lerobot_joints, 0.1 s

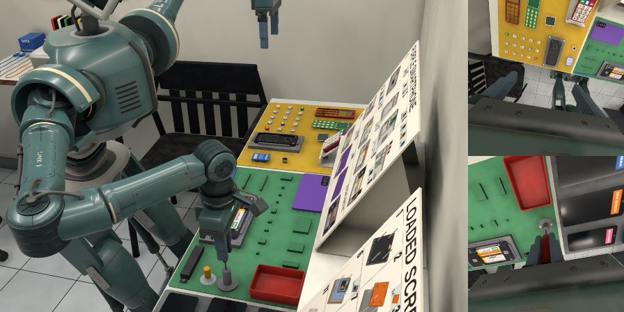R joints 71 63 -73 112 -98 93 -133, 417 -288 94, 0 0 -100, 1 -100 0, 14. L joints -12 123 30 109 125 -92 32, 365 337 321, 0 0 -100, 0 -100 0, 110. Torso joints 362. Base. Camera 698 -992 759, -28 81 -51, 95 29 -7
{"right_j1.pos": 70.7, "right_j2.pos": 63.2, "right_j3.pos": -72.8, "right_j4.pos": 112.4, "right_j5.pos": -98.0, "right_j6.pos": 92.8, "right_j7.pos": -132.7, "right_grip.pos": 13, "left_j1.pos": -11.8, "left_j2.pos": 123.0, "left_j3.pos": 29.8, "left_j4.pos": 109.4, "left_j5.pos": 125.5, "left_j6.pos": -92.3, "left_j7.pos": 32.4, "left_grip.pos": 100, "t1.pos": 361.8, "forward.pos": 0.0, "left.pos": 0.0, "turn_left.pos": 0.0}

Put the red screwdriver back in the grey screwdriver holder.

{"right_j1.pos": 70.0, "right_j2.pos": 63.2, "right_j3.pos": -73.1, "right_j4.pos": 112.3, "right_j5.pos": -98.6, "right_j6.pos": 92.0, "right_j7.pos": -132.7, "right_grip.pos": 0, "left_j1.pos": -11.8, "left_j2.pos": 123.0, "left_j3.pos": 29.8, "left_j4.pos": 109.4, "left_j5.pos": 125.5, "left_j6.pos": -92.3, "left_j7.pos": 32.4, "left_grip.pos": 100, "t1.pos": 361.8, "forward.pos": -0.1, "left.pos": 0.0, "turn_left.pos": 0.0}
